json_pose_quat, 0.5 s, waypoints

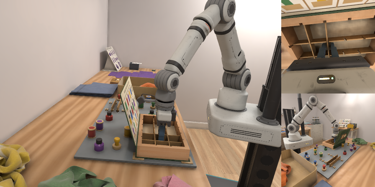R 367 434 32, 0 0 -100, 23 -97 0, 17. Camera 286 1101 402, 24 -93 -29, -96 -27 7
{"arm": {"position": [0.367, 0.434, 0.032], "rotation": [0.000, 0.993, 0.117, -0.001], "gripper": 0.017}}

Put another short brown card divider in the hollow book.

{"arm": {"position": [0.372, 0.426, 0.079], "rotation": [-0.001, 0.987, 0.161, 0.005]}}
